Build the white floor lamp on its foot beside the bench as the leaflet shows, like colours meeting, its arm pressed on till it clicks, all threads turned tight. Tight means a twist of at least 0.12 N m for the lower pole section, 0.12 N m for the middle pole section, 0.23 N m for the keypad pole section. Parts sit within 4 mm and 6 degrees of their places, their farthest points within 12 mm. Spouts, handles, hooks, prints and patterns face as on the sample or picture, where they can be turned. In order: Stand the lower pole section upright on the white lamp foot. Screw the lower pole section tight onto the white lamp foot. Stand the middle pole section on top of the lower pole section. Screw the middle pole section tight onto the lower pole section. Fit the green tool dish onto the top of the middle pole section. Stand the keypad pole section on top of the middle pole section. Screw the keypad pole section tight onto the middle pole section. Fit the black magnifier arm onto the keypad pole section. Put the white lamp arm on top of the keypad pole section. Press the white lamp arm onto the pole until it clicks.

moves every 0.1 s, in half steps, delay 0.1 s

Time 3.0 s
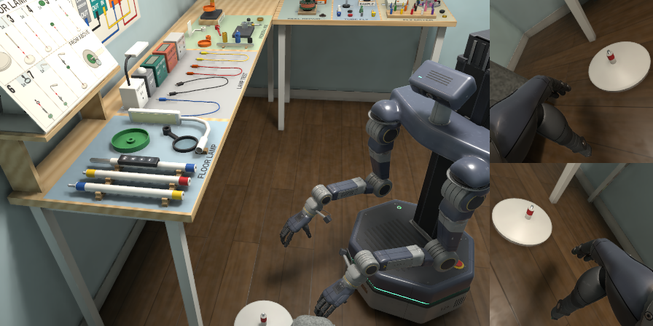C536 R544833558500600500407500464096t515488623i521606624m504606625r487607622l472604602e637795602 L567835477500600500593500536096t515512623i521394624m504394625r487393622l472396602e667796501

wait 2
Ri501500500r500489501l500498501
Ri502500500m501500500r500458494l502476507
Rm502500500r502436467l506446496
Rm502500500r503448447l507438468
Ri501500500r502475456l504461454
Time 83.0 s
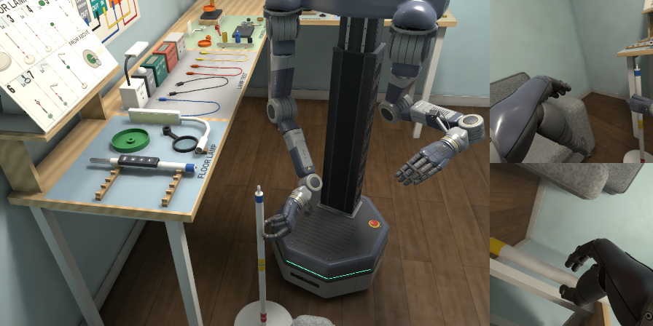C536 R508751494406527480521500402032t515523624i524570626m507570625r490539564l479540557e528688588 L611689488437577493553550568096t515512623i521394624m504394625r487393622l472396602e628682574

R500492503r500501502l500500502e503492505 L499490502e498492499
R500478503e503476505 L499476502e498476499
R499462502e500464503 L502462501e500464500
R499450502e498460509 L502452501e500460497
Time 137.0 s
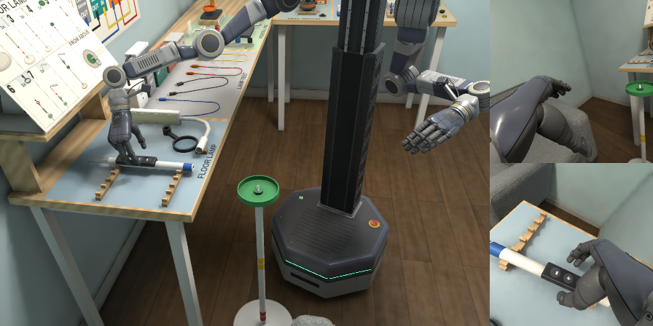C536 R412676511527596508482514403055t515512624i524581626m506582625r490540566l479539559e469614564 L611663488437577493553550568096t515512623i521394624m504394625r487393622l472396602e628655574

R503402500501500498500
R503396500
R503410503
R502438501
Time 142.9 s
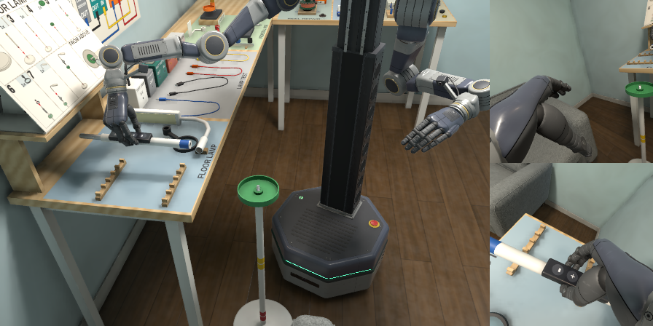C536 R414662510524597509483513402028t515525624i523567626m506568625r490543556l478542551e472615561 L611662488437577493553550568096t515512623i521394624m504394625r487393622l472396602e628655574

R559490495491486526500
R566488496490486528500
R568486497488484529500
R568488500490484531500
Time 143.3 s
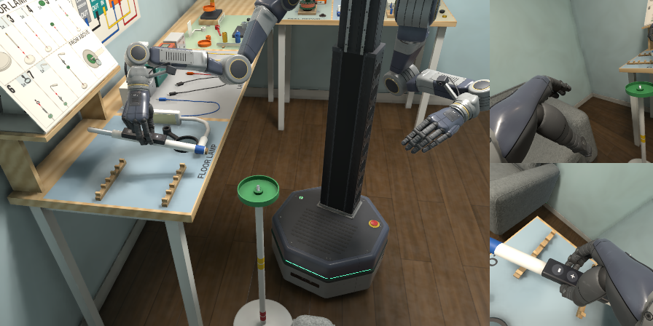C536 R426661509503600503493503400028t515525624i523567626m506568625r490543556l478542551e488632557 L611662488437577493553550568096t515512623i521394624m504394625r487393622l472396602e628655574

R567488499490484531500
R567486499488484529500
R568486500488484529500
R567488501488484529500
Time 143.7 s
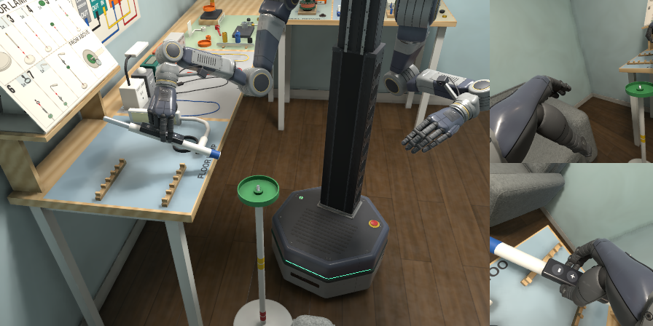C536 R440659508480598494505495400028t515524624i523567626m506568625r490543556l478542551e504646562 L611662488437577493553550568096t515512623i521394624m504394625r487393622l472396602e628655574

R567488501488484529500
R567488501490484528500
R567488501490484528500
R566488503488484529500
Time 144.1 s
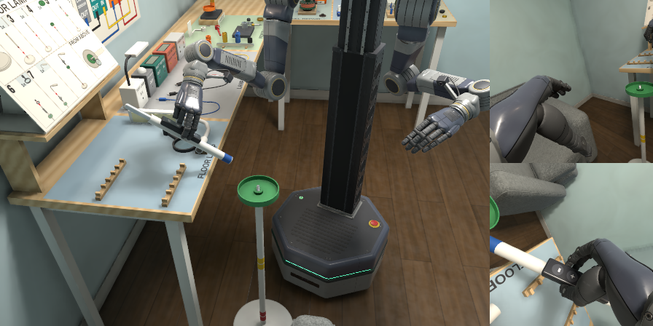C536 R454657507460590482520489403028t516524624i523567626m506567625r490543556l478542551e517655573 L611662488437577493553550568096t515512623i521394624m504394625r487393622l472396602e628655574

R566490503488482529500
R566490503488484529500
R566490503488484529500
R564492504488484529500
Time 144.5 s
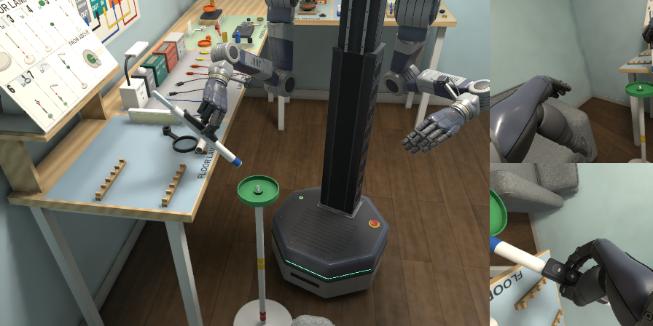C536 R468655507443576469535487407028t516524624i523567626m506567625r490543556l478542551e527661589 L611662488437577493553550568096t515512623i521394624m504394625r487393622l472396602e628655574

R564492504488484529500
R566492506488484529500
R566494506488484529500
R563496506490484531500
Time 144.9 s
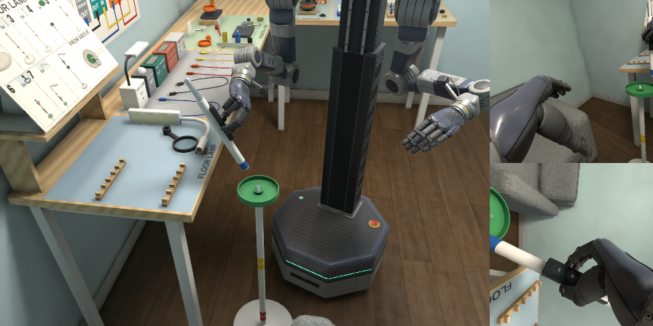C536 R482653507433559455548489413028t516524624i523567626m506567625r490543556l478542551e533661608 L611662488437577493553550568096t515512623i521394624m504394625r487393622l472396602e628655574

R561498505490484531500
R559508505488484529500
R552516507488484529500
R536518507489484525500
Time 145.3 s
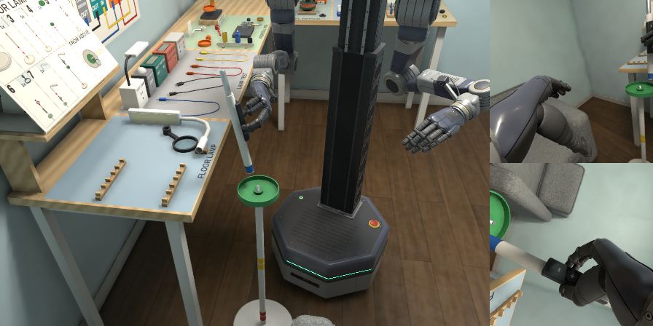C536 R495654507428539443561496421028t516524624i523567626m506567625r490543556l478542551e534657625 L611662488437577493553550568096t515512623i521394624m504394625r487393622l472396602e628655574

R517518504490488521500t501530489
R503512503494494513500
hold
hold
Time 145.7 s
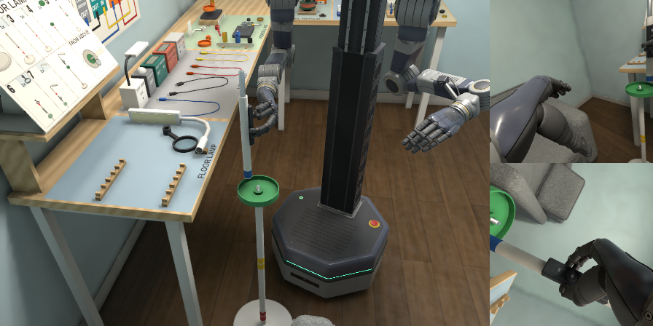C536 R499657507428526436567500425028t516524624i523567626m506567625r490543556l478542551e532654633 L611662488437577493553550568096t515512623i521394624m504394625r487393622l472396602e628655574

hold
Ri498483494r500497502
hold
Rr500497502
